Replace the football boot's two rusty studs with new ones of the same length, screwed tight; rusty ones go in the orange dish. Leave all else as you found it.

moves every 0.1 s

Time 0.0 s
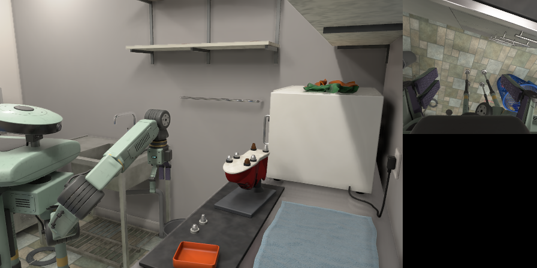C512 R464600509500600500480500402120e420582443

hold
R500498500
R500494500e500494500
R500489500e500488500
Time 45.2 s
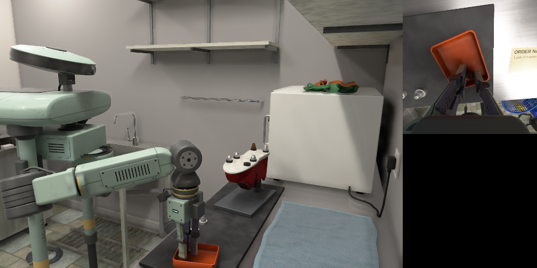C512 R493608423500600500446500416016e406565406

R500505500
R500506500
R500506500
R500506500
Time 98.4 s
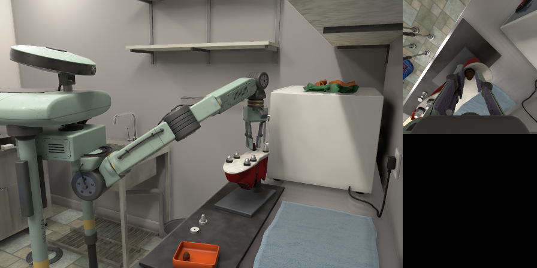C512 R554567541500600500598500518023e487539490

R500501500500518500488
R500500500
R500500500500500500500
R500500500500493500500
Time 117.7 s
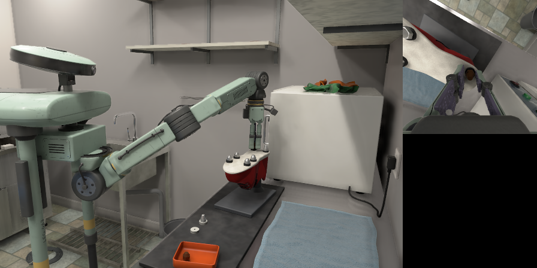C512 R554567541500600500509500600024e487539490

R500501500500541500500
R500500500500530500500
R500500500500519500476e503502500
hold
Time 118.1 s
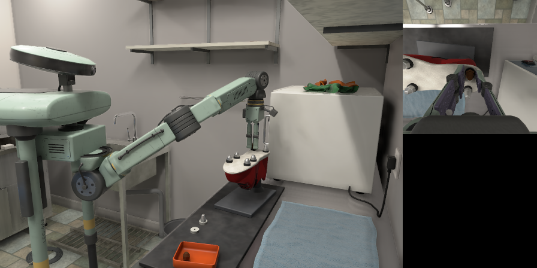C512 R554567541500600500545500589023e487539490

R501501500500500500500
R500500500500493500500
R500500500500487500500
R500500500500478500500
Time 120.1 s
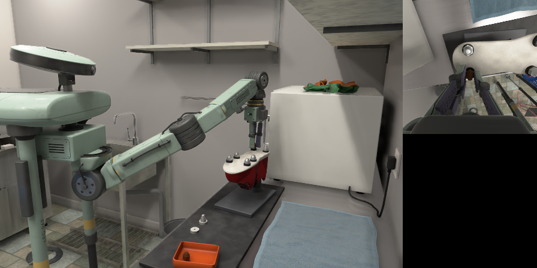C512 R554567541500600500448500415016e491546490

R501500499500448500500
R501500500500453500500
R501500500500459500500
R501499500500469500500e498497501
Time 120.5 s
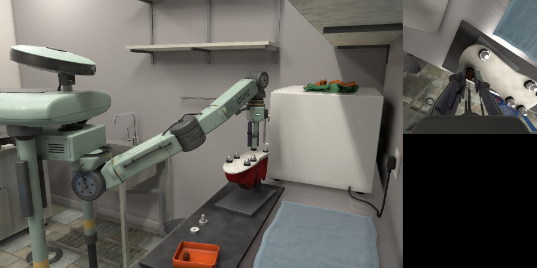C512 R554567541500600501511501401016e492547490

R501499500500479500500
R501499500500489499500
hold
R500499500
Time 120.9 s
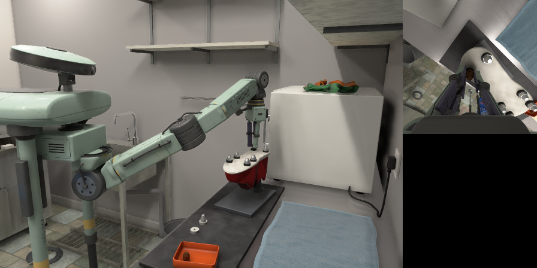C512 R554567541500600500524500403016e491546490

hold
hold
hold
R500491500500500499500
R499482498501500498500e494486505
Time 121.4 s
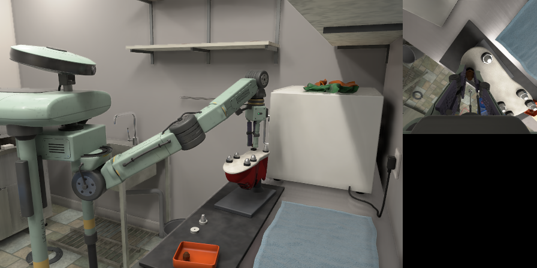C512 R554565541501600500524500403016e491545491

R495478489e490484493
R490482477501501498500
R485489463500502499500
R482496454500503501500
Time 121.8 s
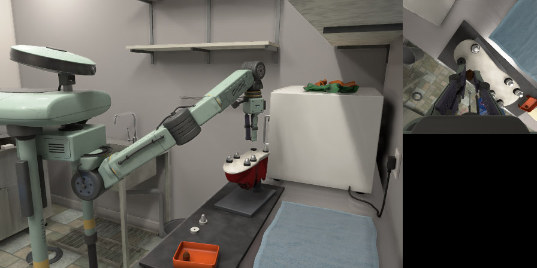C512 R550558532504600501523500403016e486540481

R480500451500503502500
R479501449500503502500
R479501449500503502500
R480500450500503502500
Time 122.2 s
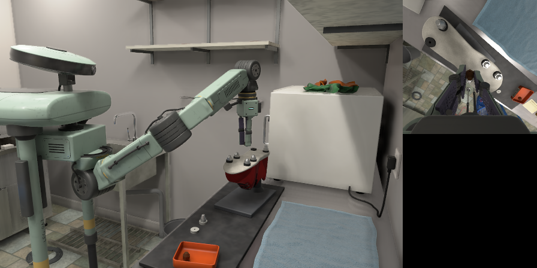C512 R542558511502600501519501402016e479540459

R480500450499503501500
R480500449499503501500e473500461
R479501448500503502500e471499464
R480501449500503502500e469499467
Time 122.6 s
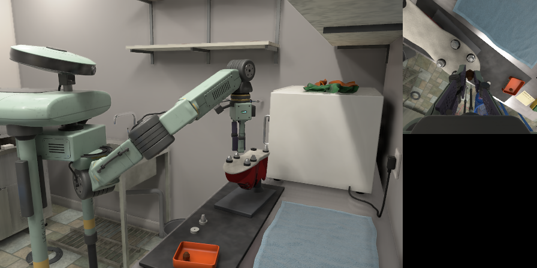C512 R533558490501600501514501401016e468540442

R480504450500503501500e469502468
R480507451500503501500e470505469
R481514453500503501500
R482520454499503501500
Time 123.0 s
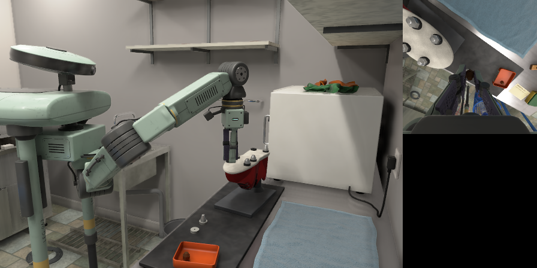C512 R524561469501600501510501401016e455542429

R483526456499503501500
R484529460500503501500
R484533461500503501500
R484534461500503500500
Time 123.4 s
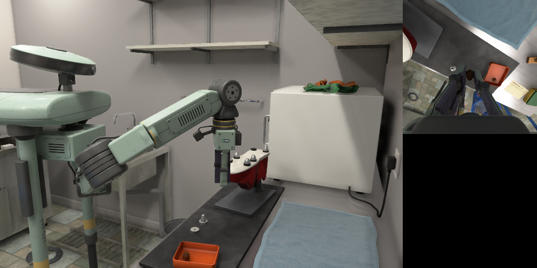C512 R518572454500600501506501400016e443552417

R484533461500503500500e470520480
R484533461500503500500e466511485
R485532463500503500500e465505489
R486531465499503500500e470509490
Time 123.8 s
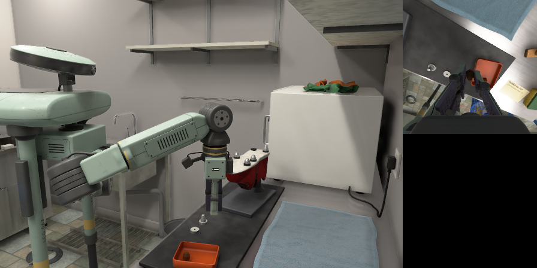C512 R510588436500600501501501400016e429558410

R487528468e476513491
R489525473500502500500e482516492
R492522480
R495520488500501500500
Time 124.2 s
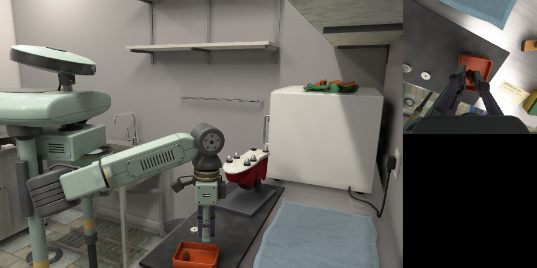C512 R505599424500600501498501400016e420564407

R497517493
R498511496500501500500
R499506498
R500502500
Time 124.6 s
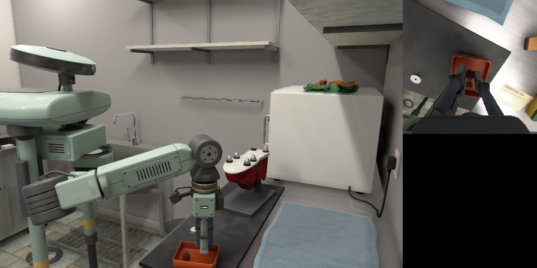C512 R504604422500600501497501400016e419567406

hold
hold
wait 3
R500501500
R500504500
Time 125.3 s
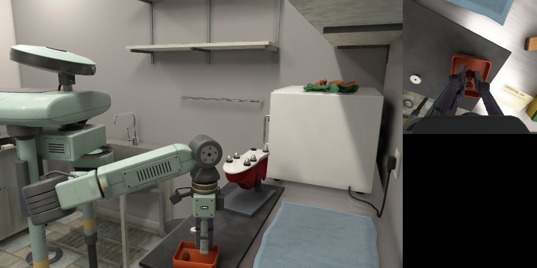C512 R504604422500600501497501400016e419567406

R500506500
R500506500
R500505500
R500505500
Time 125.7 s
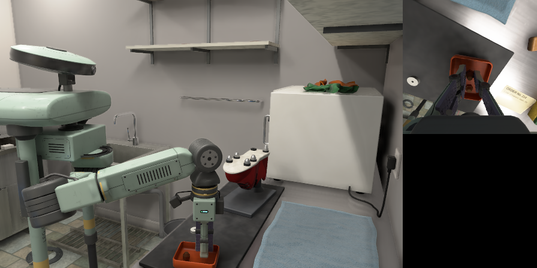C512 R504607422500600501497501400016e418568405

R500506500
R500506500
R500506500499500500500
R500506500
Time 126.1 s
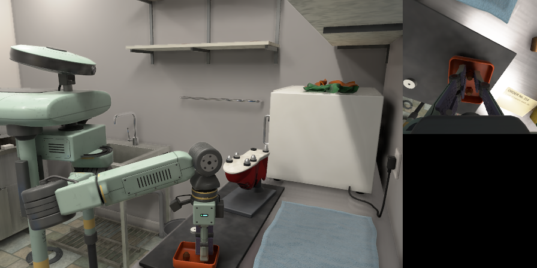C512 R504609422500600500497500400016e418569405

R500506500
R500506500
R500500500
hold
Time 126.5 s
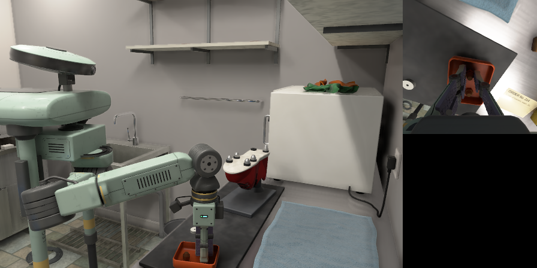C512 R504610422500600500497500400016e418570405

hold
hold
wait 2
R500500500500500500510
R500500500500500500508
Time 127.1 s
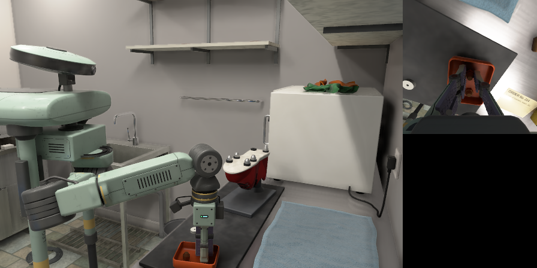C512 R504610422500600500497500400016e418570405

hold
hold
hold
hold
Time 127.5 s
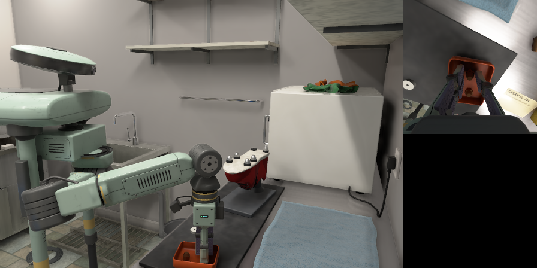C512 R504610422500600500497500400024e418570405

R500491500
R500481502
R500477512500503500500
R500479524500506500503
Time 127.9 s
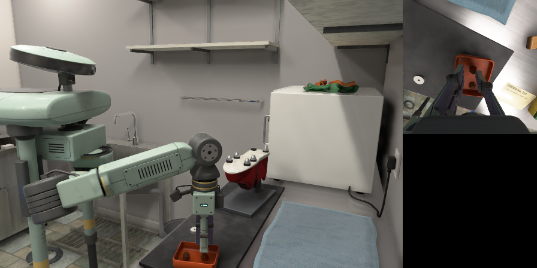C512 R504603425500600500495500400024e419566406

R499485538500508500500
R498491548500510500500
R498495552500511500500
R498496553501511500500
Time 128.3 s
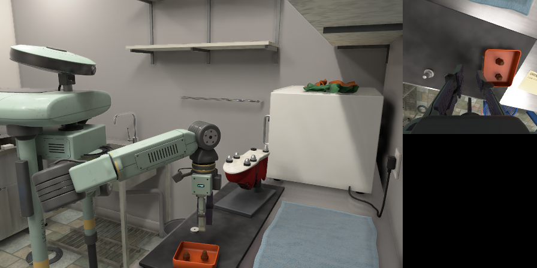C512 R504599445500600499480499402027e423560408

R498496552501511500500e516483509
R498496549501510501500e517481511
R498497544501509501500e517483511
R499499537501508500500
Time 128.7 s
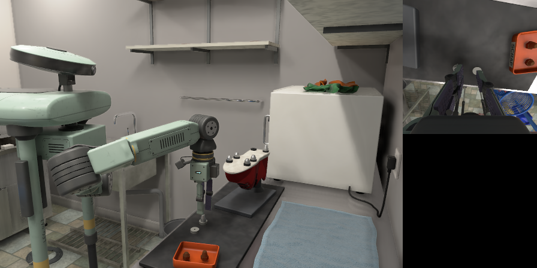C512 R503597465500600499467499406027e431553412

R499504527501507500500
R499509521501507500500
R500512511500505500500
R500511506500503500500e506509497
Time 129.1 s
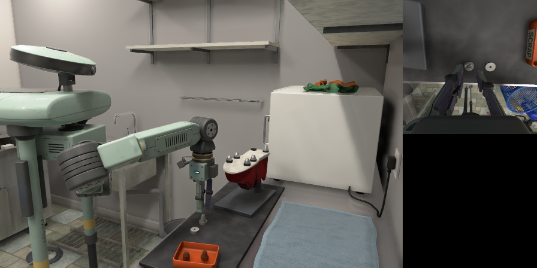C512 R503601472500600499459499409027e435551415

hold
R500502500
hold
hold
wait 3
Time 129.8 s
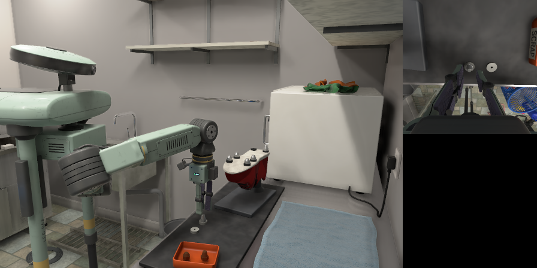C512 R503602473500600500458500409027e436553414

R501507500500501500500
R502514500
R503516500500501500500
R502514500500501499500
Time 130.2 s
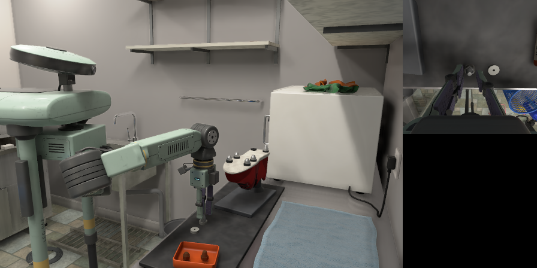C512 R504607472499600500457500410027e437555413

R501511500500501499500
R501507499500501500500
R501504500
hold
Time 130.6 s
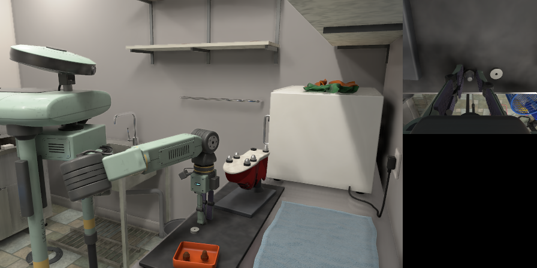C512 R504610472500600500456500410027e437556413

hold
R500500500500500500473
hold
hold
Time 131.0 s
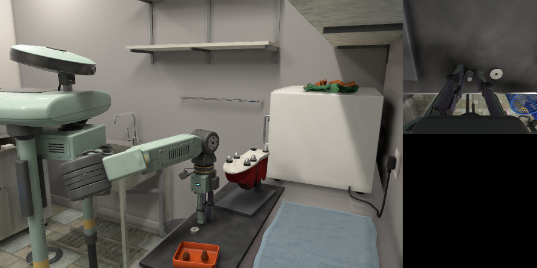C512 R504610472500600500456500410024e437556413

hold
R500500500
hold
hold
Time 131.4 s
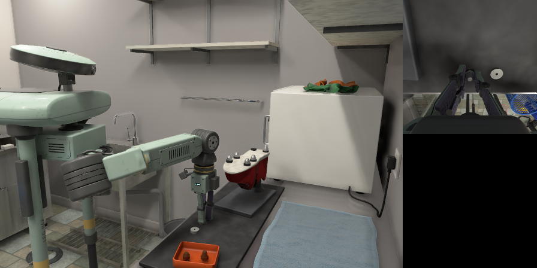C512 R504610472500600500456500410017e437556413

hold
hold
hold
R500490500
